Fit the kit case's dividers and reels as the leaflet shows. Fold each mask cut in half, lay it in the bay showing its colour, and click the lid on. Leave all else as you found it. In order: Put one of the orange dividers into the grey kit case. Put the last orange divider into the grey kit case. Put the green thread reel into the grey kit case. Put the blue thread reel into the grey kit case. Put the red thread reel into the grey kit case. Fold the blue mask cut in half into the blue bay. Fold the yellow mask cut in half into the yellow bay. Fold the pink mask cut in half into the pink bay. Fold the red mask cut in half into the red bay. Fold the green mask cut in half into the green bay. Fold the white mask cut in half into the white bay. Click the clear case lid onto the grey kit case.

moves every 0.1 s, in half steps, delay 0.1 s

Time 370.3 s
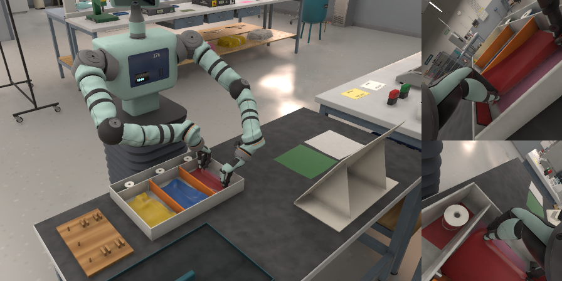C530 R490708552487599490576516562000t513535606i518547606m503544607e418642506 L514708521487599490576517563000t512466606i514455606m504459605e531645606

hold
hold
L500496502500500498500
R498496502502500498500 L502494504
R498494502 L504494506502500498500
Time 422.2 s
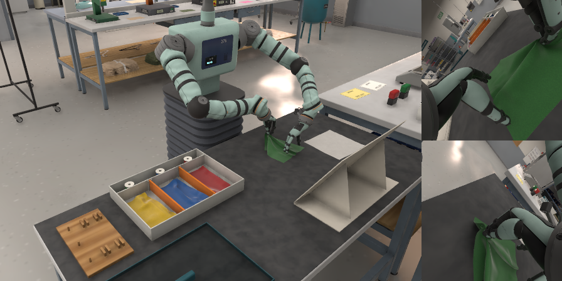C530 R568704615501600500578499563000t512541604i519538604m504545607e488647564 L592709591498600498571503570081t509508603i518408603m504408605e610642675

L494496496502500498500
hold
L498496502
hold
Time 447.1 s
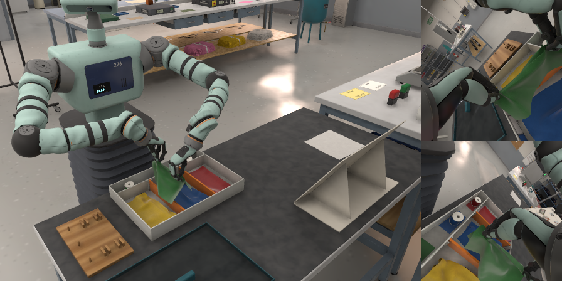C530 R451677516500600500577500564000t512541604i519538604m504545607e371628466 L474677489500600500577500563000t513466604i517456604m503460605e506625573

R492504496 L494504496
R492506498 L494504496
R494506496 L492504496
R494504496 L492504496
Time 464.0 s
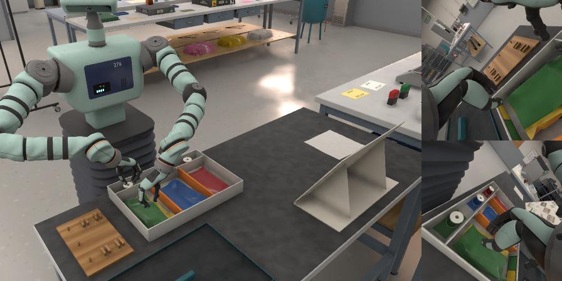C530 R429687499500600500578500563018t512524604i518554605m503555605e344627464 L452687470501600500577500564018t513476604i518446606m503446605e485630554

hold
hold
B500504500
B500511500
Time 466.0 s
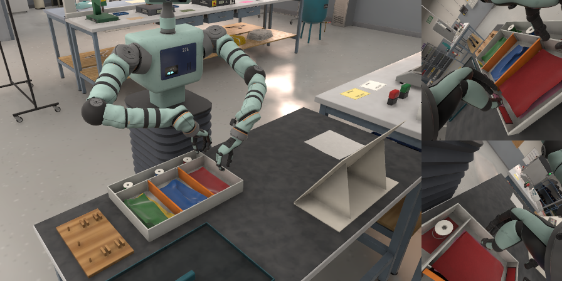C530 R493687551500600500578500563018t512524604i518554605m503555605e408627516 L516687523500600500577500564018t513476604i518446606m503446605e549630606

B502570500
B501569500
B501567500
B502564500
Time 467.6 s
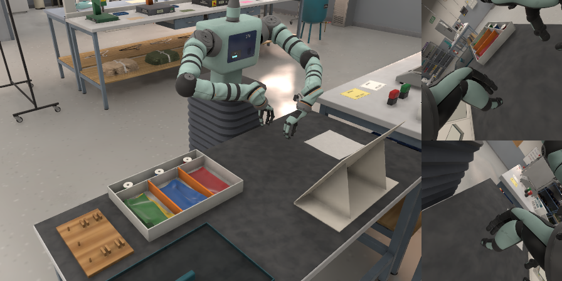C530 R562687607500600500577500563018t512524604i518554605m503555605e476627572 L585687578500600500577500564018t513476604i518446606m503446605e617630661

hold
hold
hold
hold
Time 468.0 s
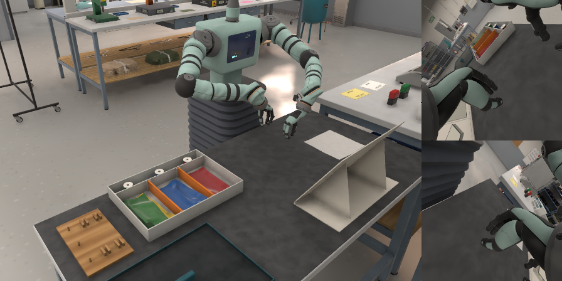C530 R561687606500600500577500563018t512524604i518554605m503555605e477627572 L584687578501600500577499564018t513476604i518446606m503446605e617630662

hold
hold
R498496502e502504498 L498496502e502504498
Re502506496 L498494502e508508498
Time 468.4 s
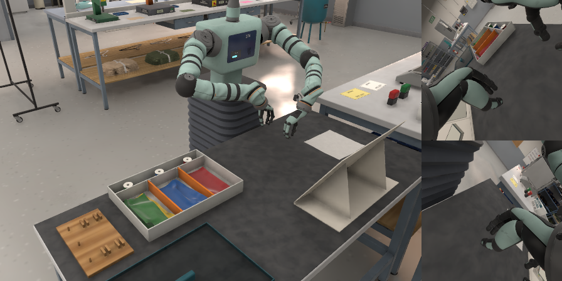C530 R562687607500600500577500563018t512524604i518554605m503555605e477627572 L585687578500600500577500564018t513476604i518446606m503446605e617630662

R500496502e502508494 Le512510497
R502494502e504508492 Le514510497
Re504510492 Le516512497
Re501512490 L500494504e516514497
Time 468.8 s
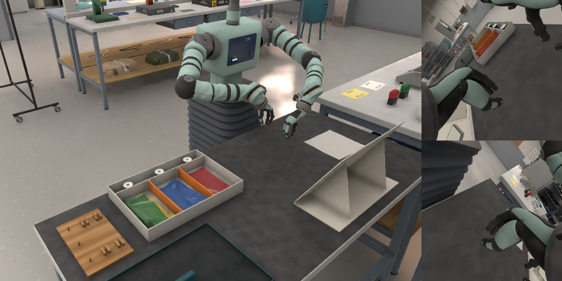C530 R562687606500600500577500563018t512524604i518554605m503555605e477629570 L585686578501600500577500564018t513476604i518446606m503446605e620632661

R500494504e503514490 Le518516495
Re503516488 Le520518495
Re503516488 Le520520493
Re503516488 Le520520493
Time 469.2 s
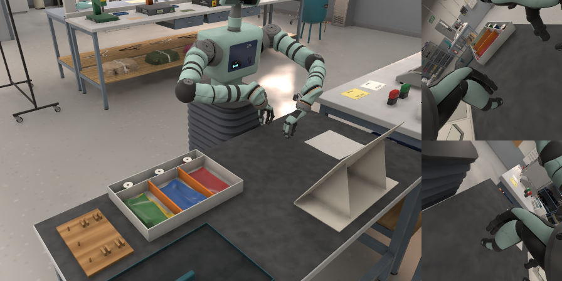C530 R561686607500600500577500563018t512524604i518554605m503555605e477632568 L585686578501600500577500564018t513476604i518446606m503446605e625635661

Re503518488 Le520520493
Re505518488 Le519520491
Re505518488 Le519520491
Re505518488 Le517520491
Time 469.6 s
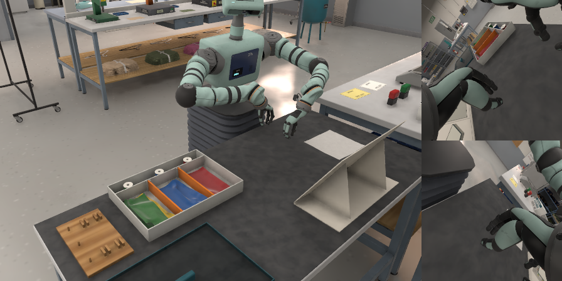C530 R562686607500600500577500563018t512524604i518554605m503555605e477635565 L585686578501600500577500564018t513476604i518446606m503446605e630639659

Re505518488 Le517520491
Re505518488 Le517520489
Re507520488 Le517522489
Re507520488 Le517524489
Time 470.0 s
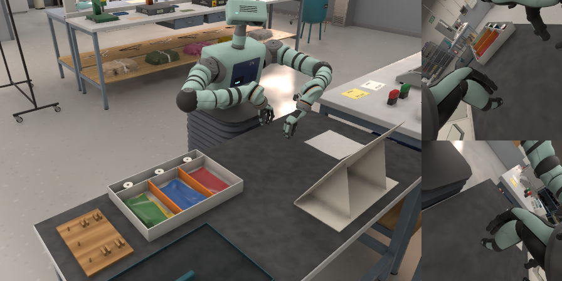C530 R562686607500600500578500563018t512524604i518554605m503555605e478639562 L585686578501600500577500564018t513476604i518446606m503446605e634644658

Re507522488 L500496504e517524487
R500498504e507520490 L500498504e513520489
Re506518492 Le509516491
R500498504e506514494 Le506514492
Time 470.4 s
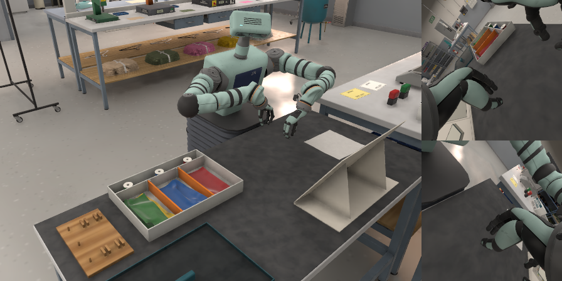C530 R562686607500600500577500563018t512524604i518554605m503555605e479643560 L585686578500600500577500564018t513476604i518446606m503446605e638648656

Re506514494 L500500504e506514492
R500500502 Le504512494
L500500502
hold
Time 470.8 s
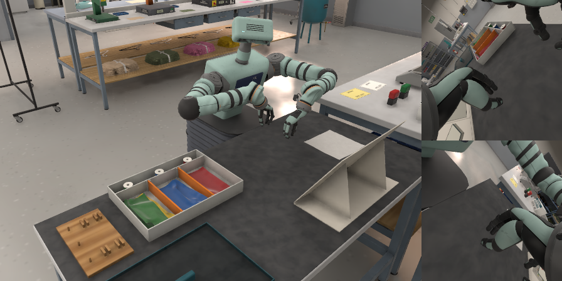C530 R562686607500600499577500563018t512524604i518554605m503555605e480645559 L585686578501600500577500564018t513476604i518446606m503446605e640650654

hold
hold
hold
hold
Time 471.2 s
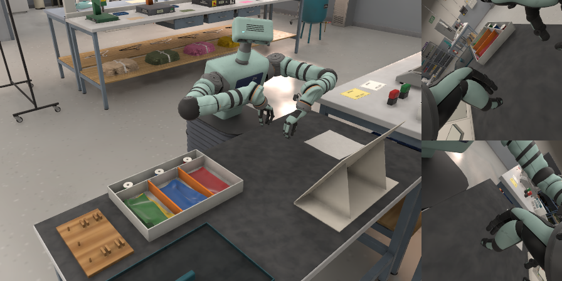C530 R561686607500600500577500563018t512524604i518554605m503555605e480645559 L585686578501600500577500564018t513476604i518446606m503446605e640650654

B494500500
B483501500
B477501500
B481500500
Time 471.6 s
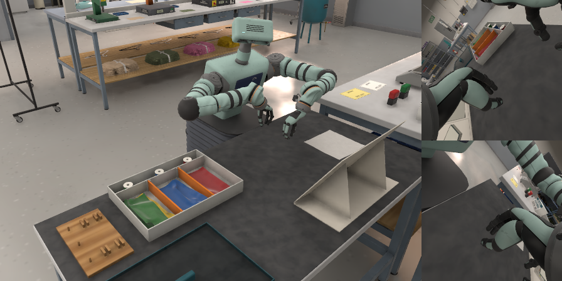C530 R560687608500600500577500563018t512524604i518554605m503555605e477645562 L583687580500600501577500564018t513476604i518446606m503446605e638650657

hold
hold
hold
hold
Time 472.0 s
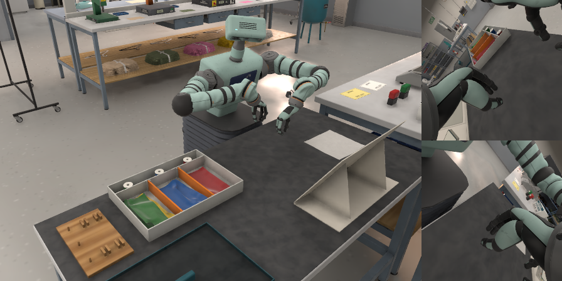C530 R556686614500600500577500563018t512524604i518554605m503555605e474646565 L579686585501600500577500564018t513476604i518446606m503446605e634651661

hold
hold
hold
hold
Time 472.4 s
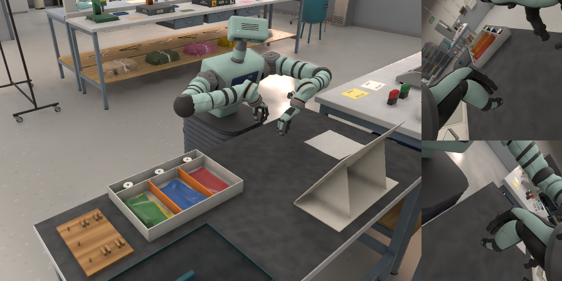C530 R556686613500600500577500563018t512524604i518554605m503555605e474645565 L579686585501600500577500564018t513476604i518446606m503446605e635650661

hold
hold
R508498506t500495500i500506500m500505500 L508498506t500504500i500495500m500495500
R518500507t500489500i500512500m500511500 L518500507t500510500i500489500m500489500
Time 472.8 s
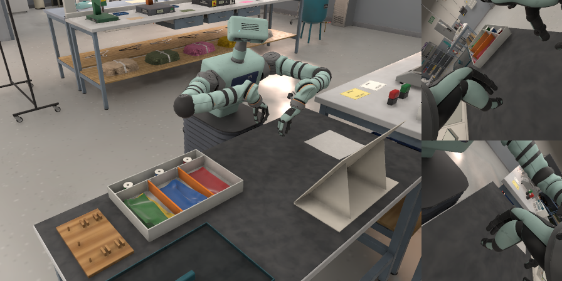C530 R557687613500600500577500563018t512524604i518554605m503555605e474645565 L580687584500600500577500564018t513476604i518446606m503446605e634650661

R531504508t500484500i500516500m500515500 L531504508t500515500i500484500m500485500
R541506510t500483500i500517500m500516500 L541506508t500517500i500483499m500484500
R553508509m500512500 L553508509500502500500t500513500i500488500m500488500
R559510510500502500500 L559510510
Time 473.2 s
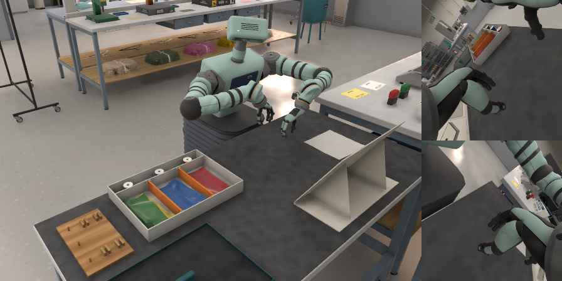C530 R563688614500600500577500563046t512510604i518569605m503569605e482648563 L586688585500600500577500564045t513489604i518431606m503432605e637652663

R563510512 L563510510
R563510512 L563510510
R563510512 L561510510500502500500
R563510510500502498500 L563510510
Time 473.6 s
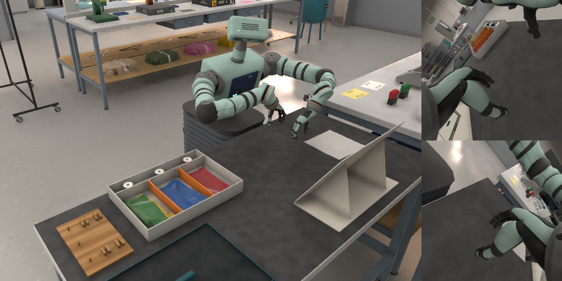C530 R577691616499600500578501563060t512503604i518575605m503575605e498652563 L600691587500600500578500563060t513497604i518425606m503425605e642655669

R563510510 L561512510
R563510510 L561510510
R563510510498502498500 L561510510
R561510512 L561510510500502500500
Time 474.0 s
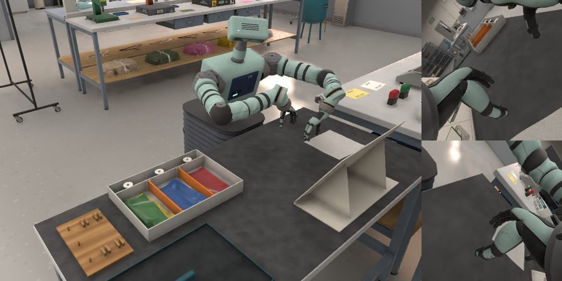C530 R591694618499600500578500562060t512503604i518575605m503576605e512655565 L614694589500600500578500562060t513497604i518425606m503425605e644658673

R561510510 L561510510
R563510510 L561510510
R563508510500502498500 L561510508
R561508510 L561510508500502498500
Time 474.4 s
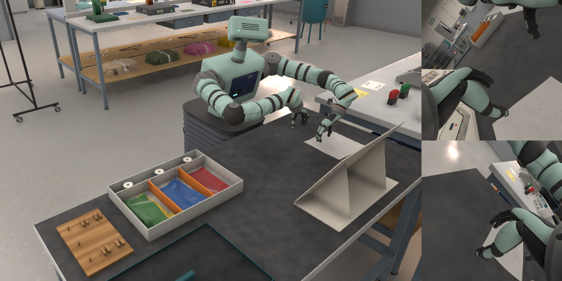C530 R605697621499600500579501562060t512503604i518576605m503576605e525657570 L628697591499600500579501562060t513497604i518425606m503425605e646660676

R561510510 L559510510
R561510508 L559510510
R563510508500502498500 L561510510
R561510510 L559510508
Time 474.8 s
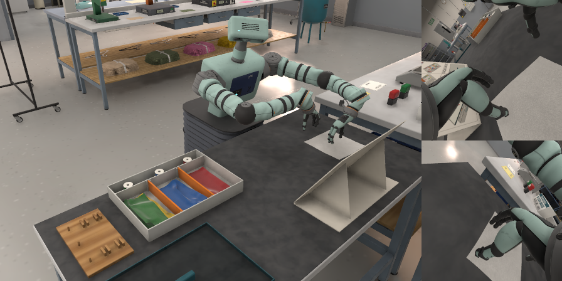C530 R619700623499600500579501561060t512503604i518576605m503576605e536659577 L642700593500600500579500561060t513497604i518425606m503425605e646661676

R551508509 L551508507500502498500
R540504506500502496500 L541506508
R530502504 L528502506
R520500503 L516500505
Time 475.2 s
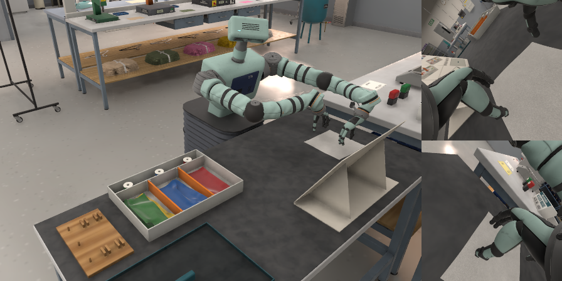C530 R631702625499600500580501560060t512503604i518576605m503576605e545661585 L654702595499600500580501560060t513497604i518425606m503425605e644660672

R510498503 L506498504
hold
hold
hold
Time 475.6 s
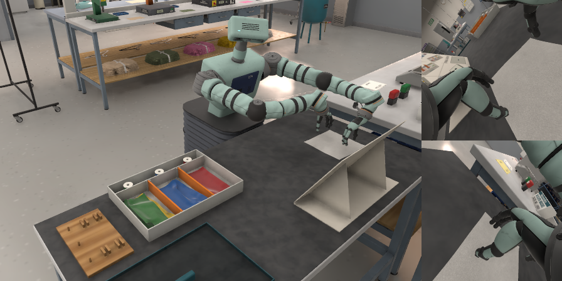C530 R635703625500600500580500560060t512503604i518576605m503576605e548661588 L657703595500600500580500560060t513497604i518425606m503425605e642660671

hold
hold
R496496498 L492496502
R494496498
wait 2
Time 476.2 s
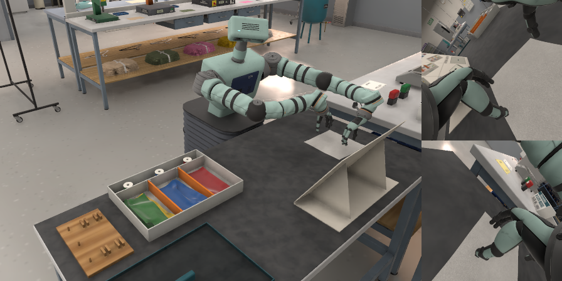C530 R634703625500600500580500560060t512503604i518576605m503576605e547661587 L657703595500600500580500560060t513497604i518425606m503425605e643660671

R498500502 L494500502
R498506502 L494506502
R496512500 L496510502
R496516500 L498514502
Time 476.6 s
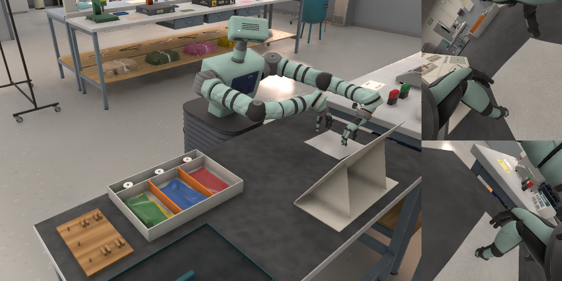C530 R635704625500600500580500560060t512503604i518576605m503576605e547662587 L656704595500600500580500560060t513497604i518425606m503425605e643661671

R496520500 L496518502
R496522500 L496522502
R498520500 L496520502500500502500
R498518500 L496516502
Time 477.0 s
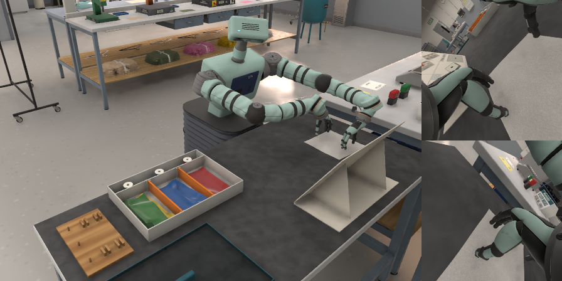C530 R634709625500600500580500560060t512503604i518576605m503576605e547665588 L657709595500600500580500560060t513497604i518425606m503425605e642663670

R496512500 L496512502
R496506500 L496508502
R496502502
hold
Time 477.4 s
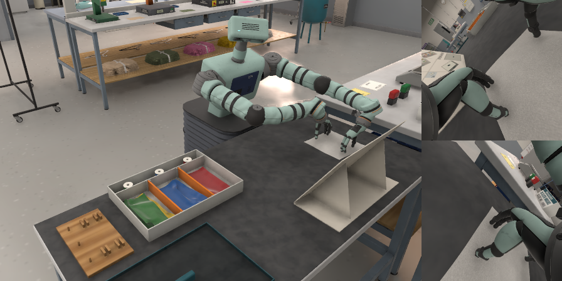C530 R634712625500600500580500560060t512503604i518576605m503576605e547667588 L657712595499600500580501560060t513497604i518425606m503425605e640664668

hold
R498496500 L494496504
hold
hold
